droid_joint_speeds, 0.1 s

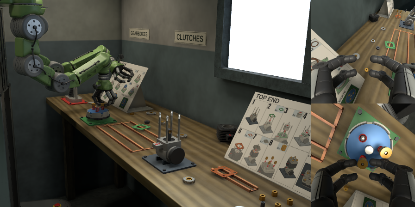R joints -36 -3 47 68 121 147 16, 431 54 78, 0 0 -100, -76 65 0, 26, tips 18 -21 131, 18 21 131, -18 21 131, -18 -21 130. L joints 17 -20 66 68 78 -101 66, 587 163 200, 56 -58 -59, -72 -69 0, 28, tips 19 22 131, 18 -22 130, -18 -22 131, -18 21 130. Torso joints 726. Base. Camera 270 -1861 548, 23 95 -23, 97 -23 1

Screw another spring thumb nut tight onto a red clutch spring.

[0.00, 0.00, 0.00, 0.00, 0.00, 0.00, 0.00, 0.86, 0.000, 0.000, 0.000, 0.000, 0.000, 0.000, 0.000, 0.000, 0.000, 0.000, 0.000, 0.000, 0.00, 0.00, 0.00, 0.00, 0.00, 0.00, 0.00, 0.78, 0.000, 0.000, 0.000, 0.000, 0.000, 0.000, 0.000, 0.000, 0.000, 0.000, 0.000, 0.000, 0.000, 0.000, 0.000, 0.00]
